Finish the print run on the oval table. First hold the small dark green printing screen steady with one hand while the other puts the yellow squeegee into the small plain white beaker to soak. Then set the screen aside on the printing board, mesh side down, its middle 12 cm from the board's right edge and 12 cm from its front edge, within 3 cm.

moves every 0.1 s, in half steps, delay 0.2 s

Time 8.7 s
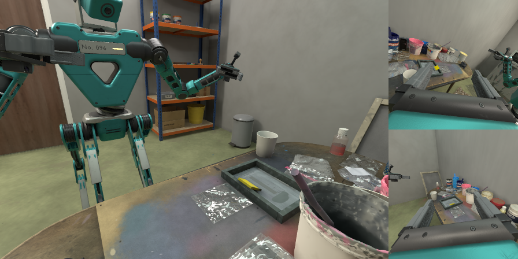C520 R434499352600507503505482402094e337550374 L539512460487507401404476511094e480540525

hold
L502506493
L505514481504498499500
L512528466510494500500
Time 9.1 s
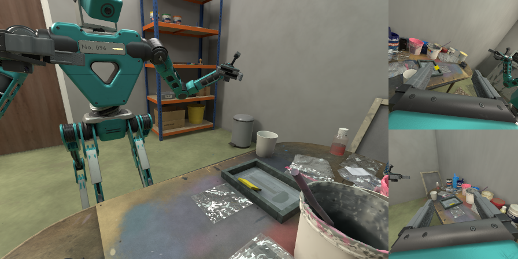C520 R434499352600507503505482402094e337550374 L539512460487508401404476511094e480540525

L515542448513492500500
L520554434514492499500
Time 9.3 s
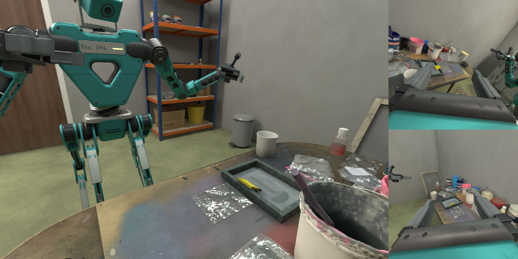C520 R434499352600507503505482402094e337550374 L540515456489511401403476508094e481540525

L524560426517490499500
L525564421520490500500
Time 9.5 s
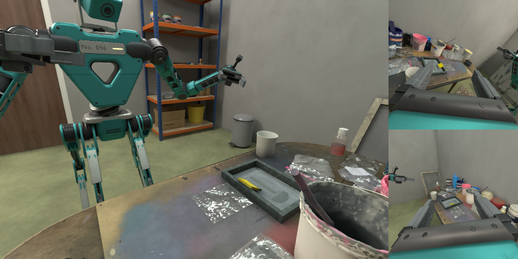C520 R434499352600507503505482402094e337550374 L542521449492516402403475504094e482541524

L526566419520490500500
L526566419519488498500
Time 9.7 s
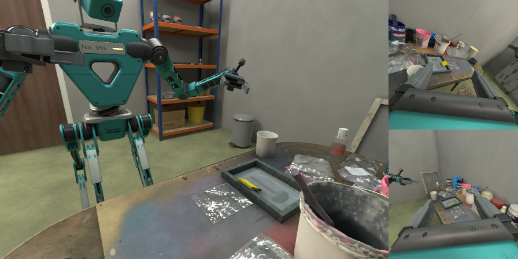C520 R434499352600507503505482402094e337550374 L545528440495523403403475499094e484540523

L526564419520486500460
L526558422523486500460
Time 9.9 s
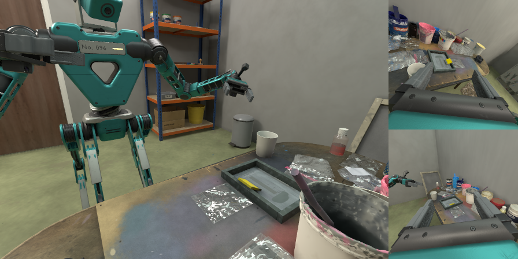C520 R434499352600507503505482402094e337550374 L548535431499530405403476493094e488540521

L527552424526486498460
L526546425529484498460
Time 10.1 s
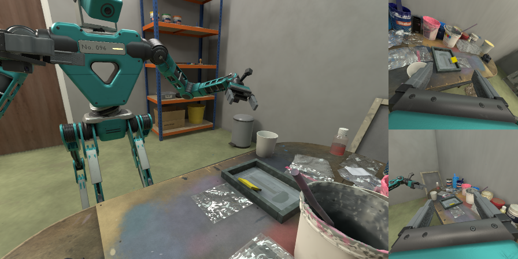C520 R434499352600507503505482402094e337550374 L551543420505540409404477485085e493538519

L525540428530482500463
L524536429530482500500e573452457
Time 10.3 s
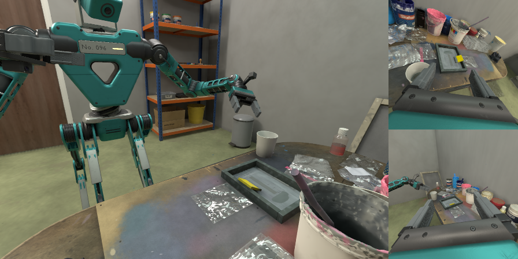C520 R434499352600507503505482402094e337550374 L553547414509548413404480479072e500533517

L525536431533482500500e568464438
L527534434533480500500e555488420
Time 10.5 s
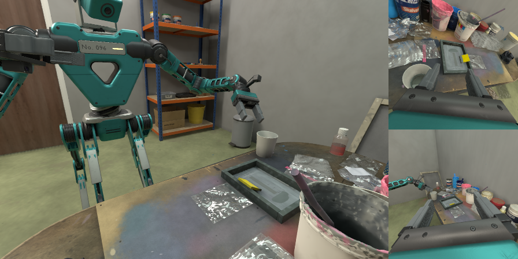C520 R434499352600507503504482402094e337550374 L556552404516560421406484469049e508528512

L529532435532480498500
L526534435532482498500
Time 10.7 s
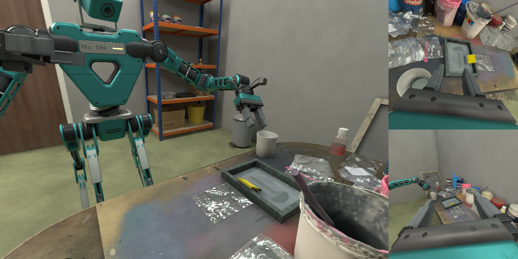C520 R434499352600507503504482402094e337550374 L559556397522569431409488460044e515527504

L523536437529484498500
L520538444523486497500
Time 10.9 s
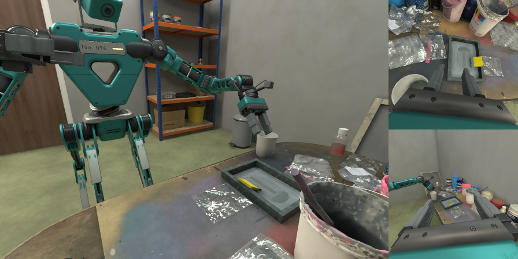C520 R434499352600507503505482402094e337550374 L562559392525574438411492455044e518529492

L517542457517490499500
L513538467510494500500
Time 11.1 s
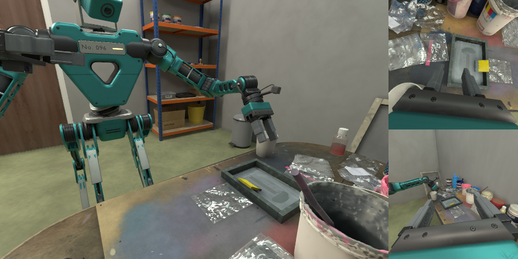C520 R434499352600507503505482402094e337550374 L564563386529579447414498450044e518531481

L508530481
L506518491
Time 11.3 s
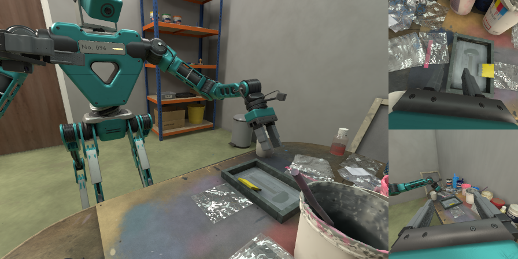C520 R434499352600507503505482402094e337550374 L566568381530582451415500448044e518532475

L502508496500500500500
hold
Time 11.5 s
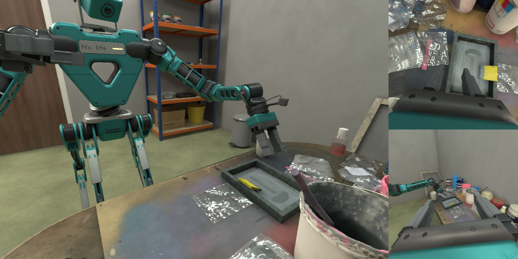C520 R434499352600507503505482402094e337550374 L566570381530582451415500447044e517533474

hold
L502502499500500500490
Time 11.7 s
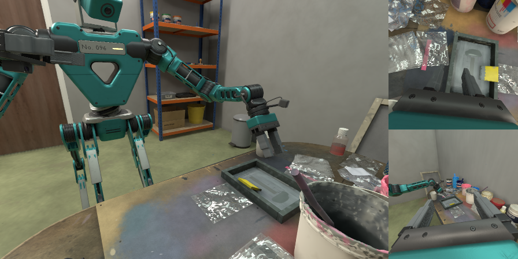C520 R434499352600507503505482402094e337550374 L566570381530582451415500448044e517533473

L506514495
L510528487
L517542482
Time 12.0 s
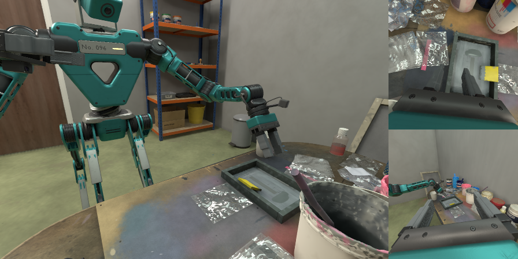C520 R434499352600507503505482402094e337550374 L567571380530582451415500448042e517533472

L519548478
L515544481500498500500
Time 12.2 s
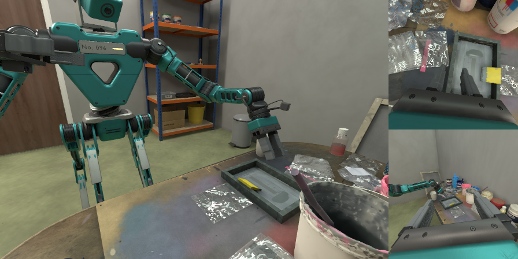C520 R434499352600507503505482402094e337550374 L568574379530582451415500448034e516534469

L509536486
L506526491
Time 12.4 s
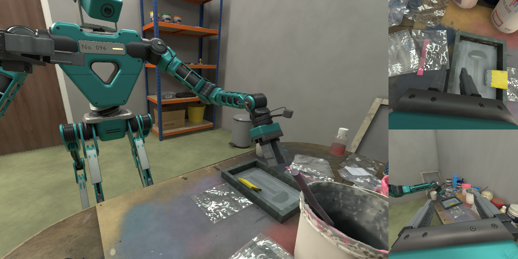C520 R434499352600507503505482402094e337550374 L570581376530582451415500447034e515535465

L505518494
L502510496
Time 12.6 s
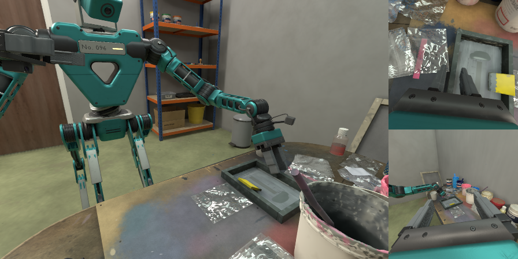C520 R434499352600507503505482402094e337550374 L571583375530582452415500447034e515535463

hold
hold
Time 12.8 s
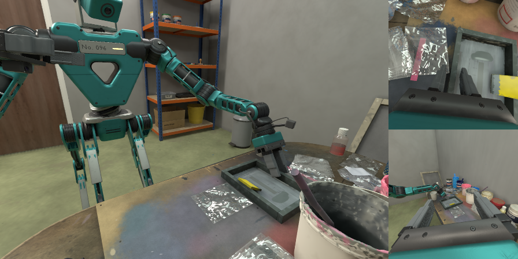C520 R434499352600507503505482402094e337550374 L571585374530582451415500447034e514535462

L500500500500500500466
hold
hold
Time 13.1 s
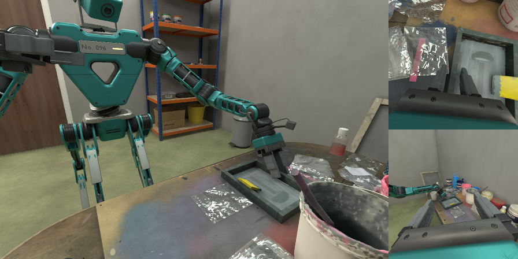C520 R434499352600507503505482402094e337550374 L571585374530582451415500447034e514535462

hold
hold
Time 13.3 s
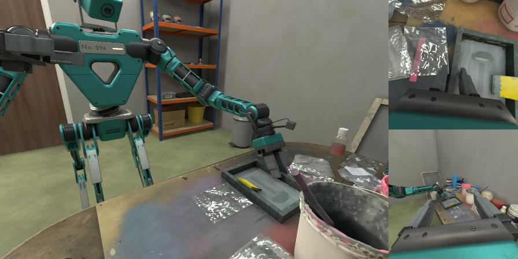C520 R434499352600507503505482402094e337550374 L571585374530582451415500447021e514535462

hold
hold
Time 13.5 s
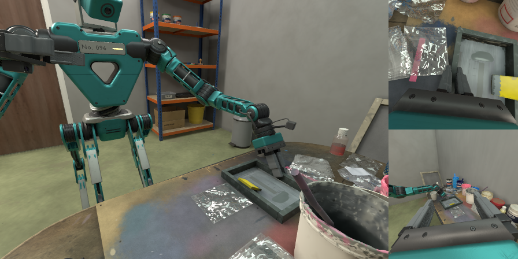C520 R434499352600507503505482402094e337550374 L571585374530582451415500447013e514535462

hold
L496488501
L491478502
L488472501
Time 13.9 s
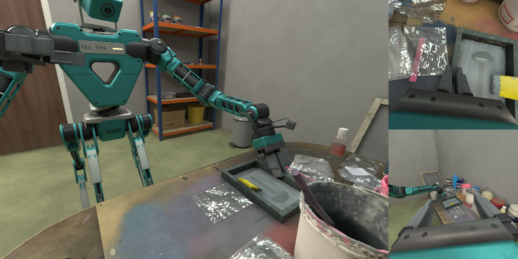C520 R434499352600507503505482402094e337550374 L571585374530582452415500447013e515535463

L488476501
L493484500
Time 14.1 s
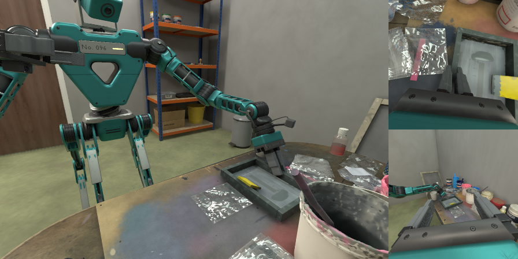C520 R434499352600507503505482402094e337550374 L570582374531582452415501447013e515535464

hold
hold
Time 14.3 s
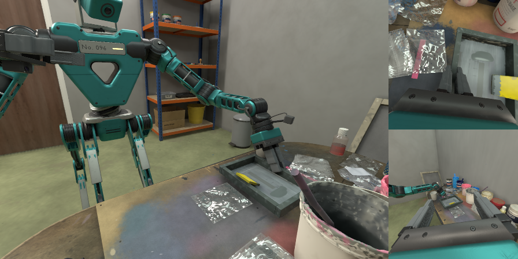C520 R434499352600507503505482402094e337550374 L569580375531582452415500447013e515535465

hold
R511510504500498503500 L486498501498500501500
